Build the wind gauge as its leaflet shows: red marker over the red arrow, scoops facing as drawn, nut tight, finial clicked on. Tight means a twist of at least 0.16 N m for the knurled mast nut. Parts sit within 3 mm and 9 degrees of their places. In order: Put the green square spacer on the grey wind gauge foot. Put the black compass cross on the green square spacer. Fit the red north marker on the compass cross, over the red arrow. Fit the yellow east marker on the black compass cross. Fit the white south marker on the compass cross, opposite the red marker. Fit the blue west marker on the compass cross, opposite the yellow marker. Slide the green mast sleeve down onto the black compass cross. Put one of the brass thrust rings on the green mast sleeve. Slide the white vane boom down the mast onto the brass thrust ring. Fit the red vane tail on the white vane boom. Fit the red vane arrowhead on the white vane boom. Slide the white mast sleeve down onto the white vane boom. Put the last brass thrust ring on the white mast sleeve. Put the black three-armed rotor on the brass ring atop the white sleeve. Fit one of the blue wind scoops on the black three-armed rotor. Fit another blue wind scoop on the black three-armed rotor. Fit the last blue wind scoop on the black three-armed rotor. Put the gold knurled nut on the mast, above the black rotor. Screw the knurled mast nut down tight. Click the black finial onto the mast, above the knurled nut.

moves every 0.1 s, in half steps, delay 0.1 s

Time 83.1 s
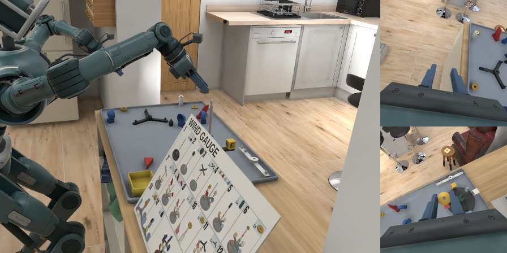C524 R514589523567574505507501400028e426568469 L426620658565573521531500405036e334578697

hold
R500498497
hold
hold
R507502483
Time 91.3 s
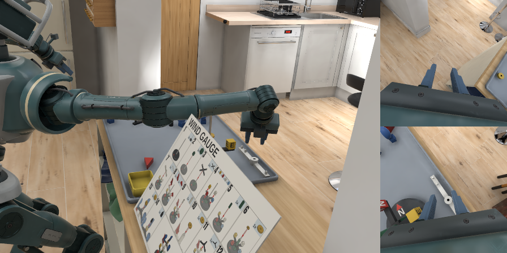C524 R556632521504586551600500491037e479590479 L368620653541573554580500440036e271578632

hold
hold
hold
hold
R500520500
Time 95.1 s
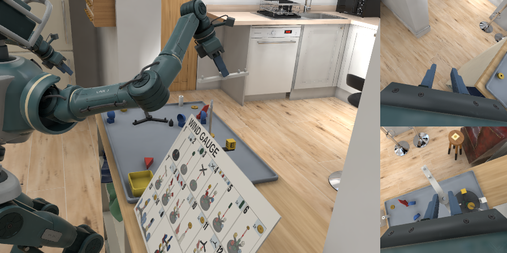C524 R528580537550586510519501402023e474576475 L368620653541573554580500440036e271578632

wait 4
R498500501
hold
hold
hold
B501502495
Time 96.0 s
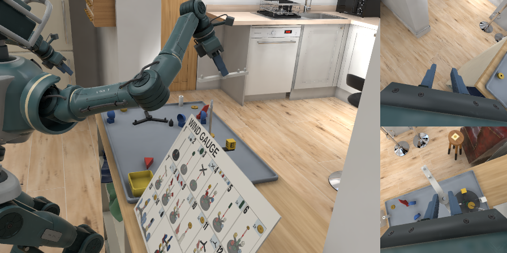C524 R528580537550586510519501402023e474576475 L368620653541573554580500440036e271578632

B505508482
B510515464
B514521449
B516525441
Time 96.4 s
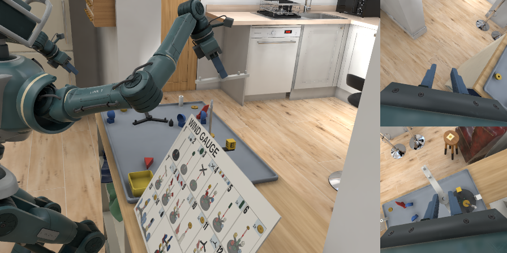C524 R526580529550586507512501401023e470576472 L376620656545573551575500434036e275578640

B516525440
B514522447
B510516462
B506508480
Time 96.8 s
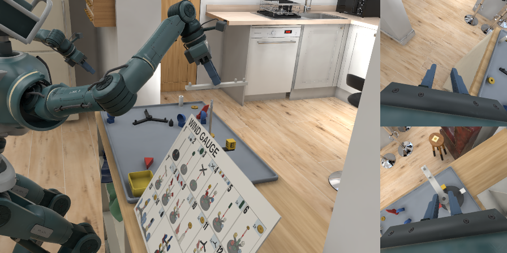C524 R520580511551586498495501400023e455576464 L393620662553574543563500423036e292578663

R499500498
hold
hold
hold
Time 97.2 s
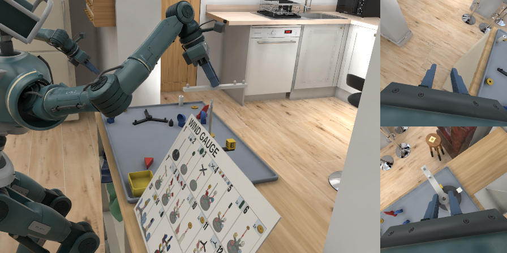C524 R519580509551586497493501400023e452576463 L396620662553574542562500421036e296578667

hold
R502502499
R514512492
R528522487
R531524485
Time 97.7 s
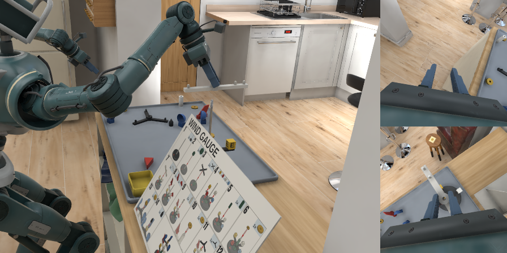C524 R521581508551586497493501400023e452576463 L396620662554573542562500421036e296578667

R525520487
R512510493
R506504498
hold
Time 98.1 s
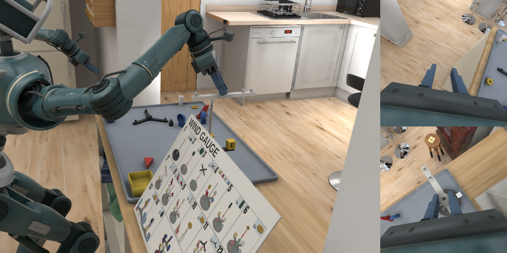C524 R526585506551586497493501400023e452578463 L396620662554573542562500421036e296578667

hold
R483500507
R469500515
R469502515
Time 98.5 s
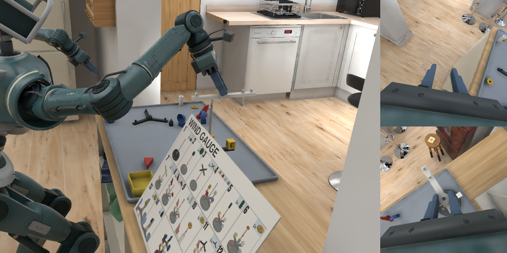C524 R525585506551586497493501400023e452578462 L396620662554573542562500421036e296578667

R477506512
R485510506498500501500
R491510504
R495512504
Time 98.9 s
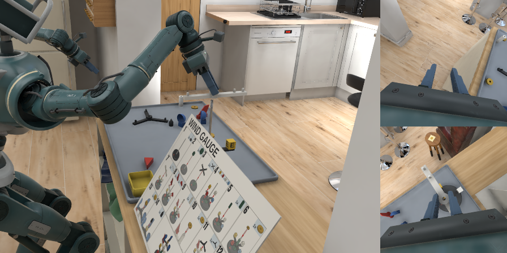C524 R519586509551586497493500400023e452580461 L396620662554573542562500421036e296578667

R498518501
R500534500
R500552500
R500570500
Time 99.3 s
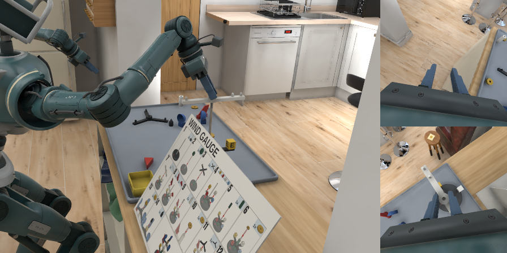C524 R519591509551586496493500400023e451582460 L396620662554573542562500421036e296578667

R500582500
R500586500
R500578500
R500558500
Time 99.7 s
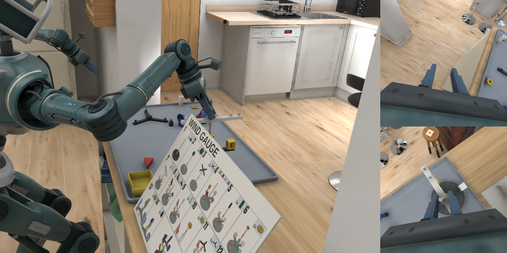C524 R519606509551586496493500400023e450590455 L396620662554573542562500421036e296578667

R500538500
R499518498
R498506501
hold
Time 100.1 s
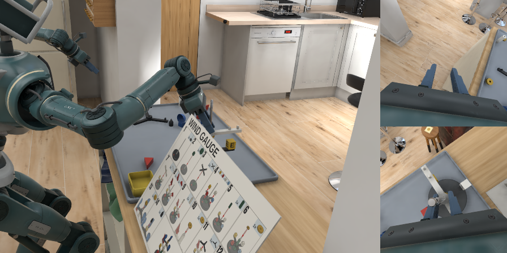C524 R519617509551586496493500400023e448593453 L396620662554573542562500421036e296578667

R500502500
R500502500501500502514
hold
hold
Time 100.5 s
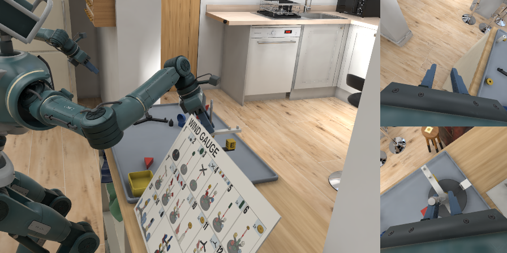C524 R519617509551586496493500400026e448593453 L396620662554573542562500421036e296578667

hold
R497498500
R483492500
R466488505500498500479
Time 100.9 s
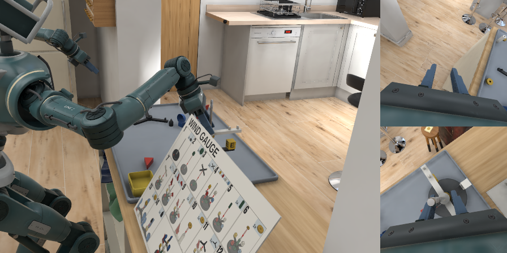C524 R519617509550586497493500400037e448593453 L396620662554573542562500421036e296578667

R465488520500492503500
R475492538501488504500
R487496571501484504500e521462529
R497500598499482506500
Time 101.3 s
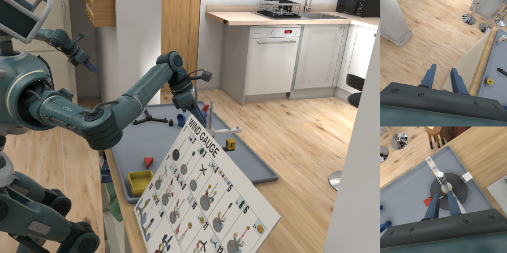C524 R512615513549587499498500400017e448593453 L396620662554573542562500421036e296578667

R506500610499480506500
R508506613499476508500
R506504614499474508500
R507502616500472507500
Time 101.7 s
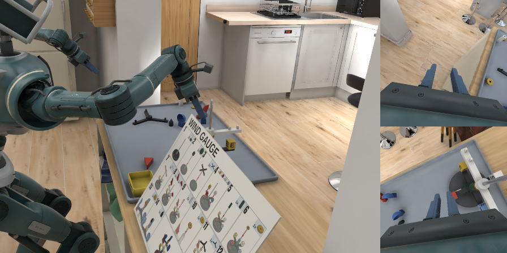C524 R513616536544589505513499401016e456581467 L396620662554573542562500421036e296578667

R507506616499472508500
R507508616499472508500
R507512616499470508500e522480598
R508516613499470508500
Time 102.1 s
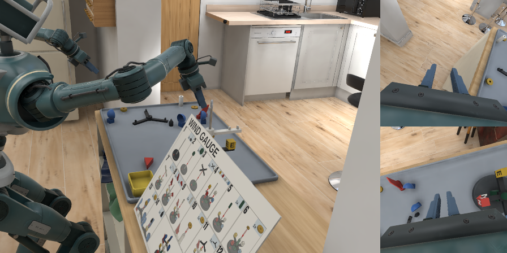C524 R514617562536592512533499406016e463575486 L396620662554573542562500421036e296578667

R508520610497472507500
R507526609497472507500
R508532610497474507500
R509536607496476505500
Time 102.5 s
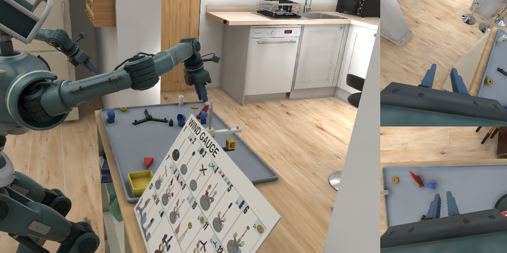C524 R515621586527595517553500415016e466574510 L396620662553573542562500421036e296578667

R509540597496478505500
R507540589498482504500
R505530565498488501500
R505520541499492498500
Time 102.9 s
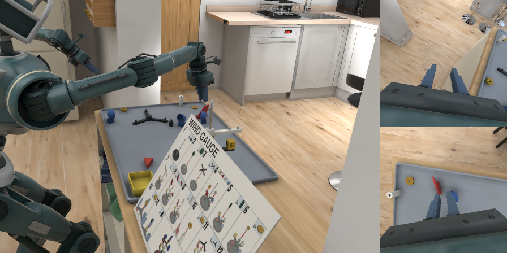C524 R517630608519596518566501425016e463582536 L396620662553573542562500421036e296578667

R505510516
R502504506500500500500
hold
R500500500
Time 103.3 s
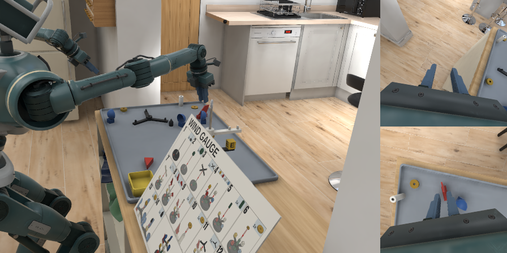C524 R517633613519596518569500427016e459586545 L396620662554573542562500421036e296578667

hold
hold
R502498499
hold
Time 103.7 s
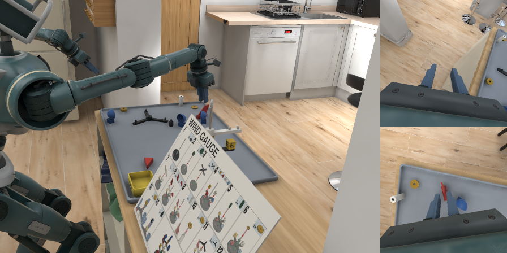C524 R517633613519596518569500427016e459586545 L396620662554573542562500421036e296578667

hold
hold
R499520498
R499538498
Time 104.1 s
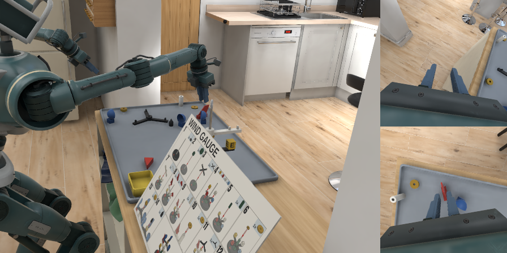C524 R517633613519596518569500427016e459586545 L396620662554573542562500421036e296578667

R500548500
R500548500
R500542500
R500530500
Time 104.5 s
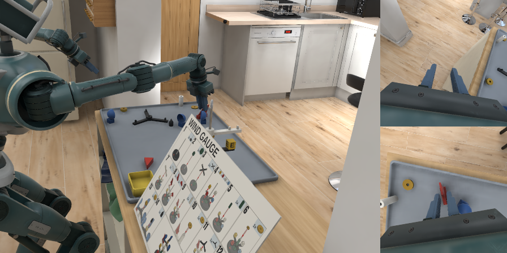C524 R517643613519597518568500427016e461589543 L396620662554573542562500421036e296578667

R500516500
hold
hold
R498500501500502500484
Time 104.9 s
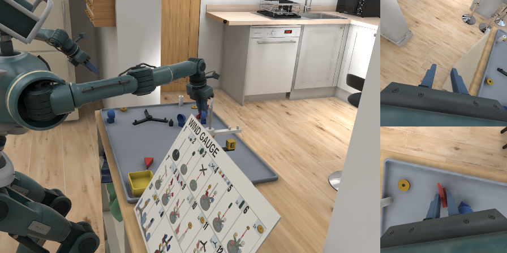C524 R517646613519596518568500427016e461591543 L396620662554573542562500421036e296578667

hold
R500498500500500500500
hold
R500496500
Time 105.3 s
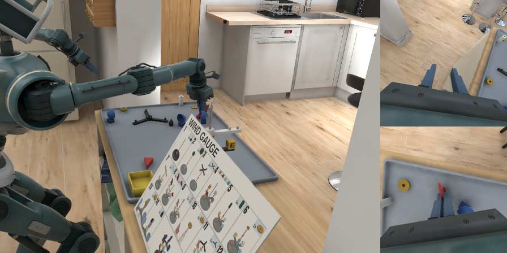C524 R517646613519596518568500427003e461591543 L396620662554573542562500421036e296578667

R500480500
R502458499500502500500
R501440492500504500500
R503432480500508500500
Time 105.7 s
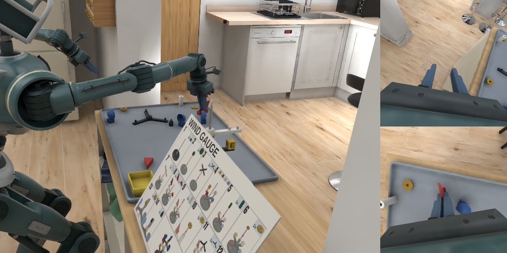C524 R517640613519596518567500426003e461589543 L396620662554573542562500421036e296578667

R511432447500510500500
R517442418500510500500
R521450400501512502500
R520458399500512503500
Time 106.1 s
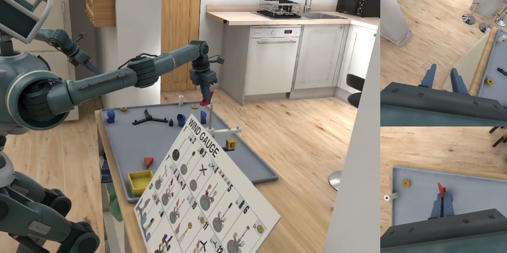C524 R520626600521596517562500421003e464581532 L396620662554573542562500421036e296578667

R522462398498512501500e509472417
R522462395500514500500
R521462396500514500500
R521462396498514501500
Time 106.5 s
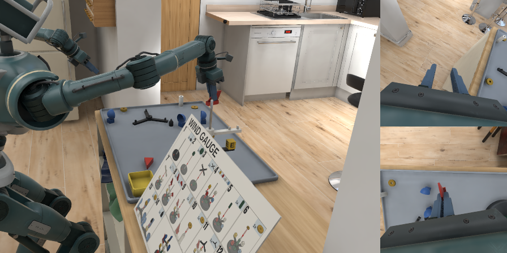C524 R525617577522596515553501415003e466575513 L396620662554573542562500421036e296578667

R522466395498514501500
R524470394500514500500
R523474392500514500500
R523480392498512501500
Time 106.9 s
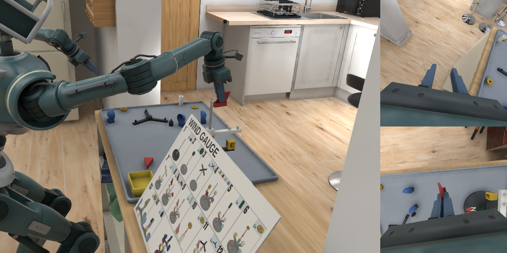C524 R530610554524596513544501410003e465574497 L396620662554573542562500421036e296578667

R523486389498512501500
R523492392500514500500
R522498398499512498500
R519504407499508498500
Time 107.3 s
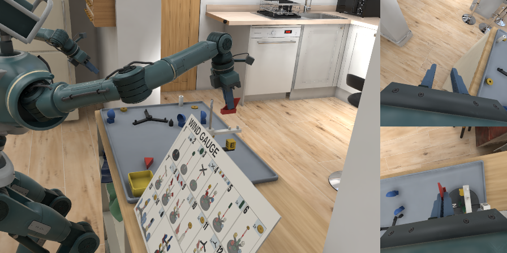C524 R535607530525596510535501406003e463575484 L396620662554573542562500421036e296578667

R515506429500506500500e489504471
R509504454
R505502479498502501500
R503500493
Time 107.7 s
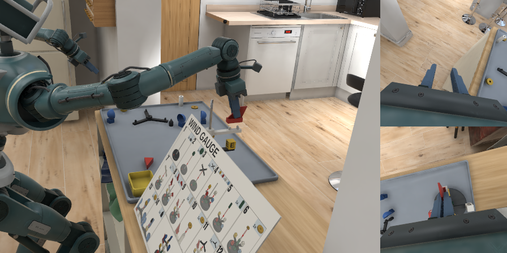C524 R538608516525596509532501405003e461577477 L396620662554573542562500421036e296578667

hold
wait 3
R500500503
hold
R498500501
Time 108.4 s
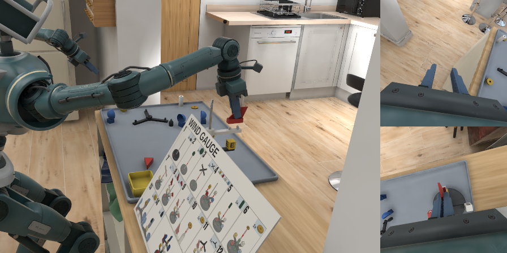C524 R538608516525597509532500405003e461577478 L396620662554573542562500421036e296578667

hold
R500500500
hold
R500504500
R499512498
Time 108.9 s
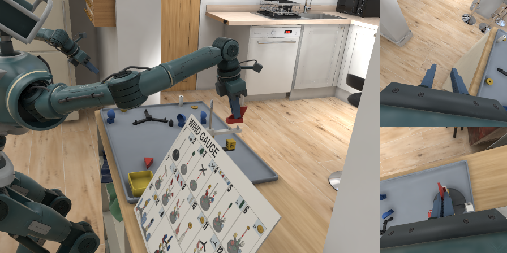C524 R538608517525597509532500405003e461577478 L396620662554573542562500421036e296578667

R498516497
R499516498503500500500
R500516500
R500518500
